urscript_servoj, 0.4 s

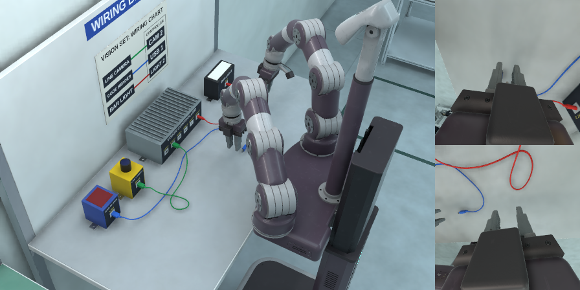R joints 41 12 41 85 12 43 -50, 374 -423 953, 10 11 -99, 1 -99 -10, 38. L joints -46 54 -2 86 5 48 131, 367 -155 885, -12 3 -99, 99 -3 -12, 24. Torso joints 702. Base. Camera -241 1128 2312, 33 -62 -71, -87 -49 2
servoj([0.7211, 0.2040, 0.7081, 1.4830, 0.2096, 0.7526, -0.8772]) # right
rq_move(152) # right
servoj([-0.8095, 0.9459, -0.0267, 1.4961, 0.0902, 0.8331, 2.2819]) # left
rq_move(190) # left
set_torso([0.702])
set_base([0.000, 0.000, 0.0000])

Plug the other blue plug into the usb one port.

servoj([-0.8617, 0.9947, -0.0200, 1.4499, 0.1531, 0.7985, 2.3545]) # left
set_base([0.000, 0.000, 0.0002])
